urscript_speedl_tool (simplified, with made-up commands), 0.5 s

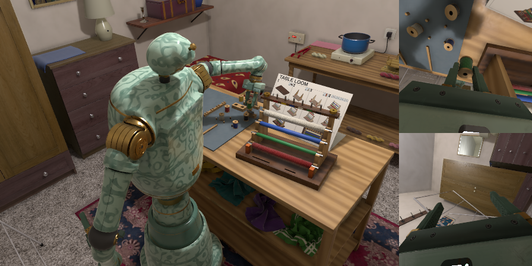R -531 981 859, -52 -40 75, 10 85 52, 110. L 219 816 1465, -23 94 -25, 76 1 -66, 31. Base. Camera 1767, -4 56 83, 100 7 0

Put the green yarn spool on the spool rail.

right: speedl(in_tool([0.000, 0.000, 0.000, 0.00, 0.00, 0.00]), a=5)
right: rq_move(0)
left: speedl(in_tool([-0.021, 0.205, -0.128, -0.24, 0.00, -0.64]), a=5)
left: rq_move(255)
set_base([0.000, 0.000, 0.000])
